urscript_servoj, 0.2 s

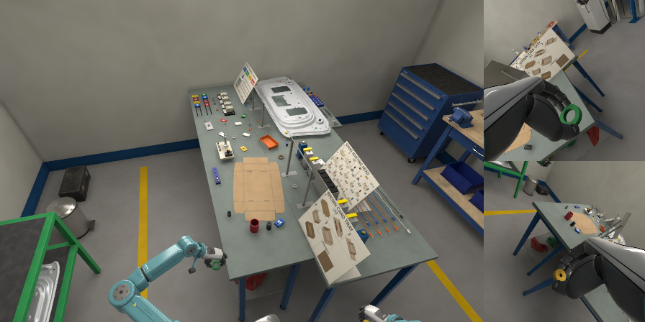R joints 63 83 -54 114 104 -62 -25, 413 -335 249, -1 0 -100, 62 78 0, 18, tips 15 29 124, 24 62 126, 6 62 125. L joints 92 86 -86 115 106 -57 -27, 409 336 244, 1 -1 -100, -62 78 -1, 37, tips 15 -20 124, 24 -71 126, 6 -71 125. Torso joints 382. Base. Camera -89 8 1466, 67 27 -69, 37 -93 0
servoj([1.1037, 1.4539, -0.9488, 1.9865, 1.8110, -1.0802, -0.4351]) # right
rq_move(206) # right
set_thumb([0.015, 0.029, 0.124]) # right
set_index([0.024, 0.062, 0.126]) # right
set_middle([0.006, 0.062, 0.125]) # right
servoj([1.5978, 1.4955, -1.5009, 2.0073, 1.8531, -0.9913, -0.4660]) # left
rq_move(158) # left
set_thumb([0.015, -0.020, 0.124]) # left
set_index([0.024, -0.071, 0.126]) # left
set_middle([0.006, -0.071, 0.125]) # left
set_torso([0.382])
set_base([0.000, 0.000, 0.0000])

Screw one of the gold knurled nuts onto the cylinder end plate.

servoj([1.1046, 1.4521, -0.9486, 1.9844, 1.8106, -1.0832, -0.4351]) # right
rq_move(246) # right
set_thumb([0.016, 0.036, 0.122]) # right
set_index([0.023, 0.058, 0.125]) # right
set_middle([0.006, 0.059, 0.124]) # right
servoj([1.5977, 1.4950, -1.5009, 2.0074, 1.8524, -0.9905, -0.4654]) # left
rq_move(198) # left
set_thumb([0.015, -0.024, 0.124]) # left
set_index([0.023, -0.068, 0.125]) # left
set_middle([0.006, -0.070, 0.125]) # left
set_base([-0.002, 0.055, -0.0517])
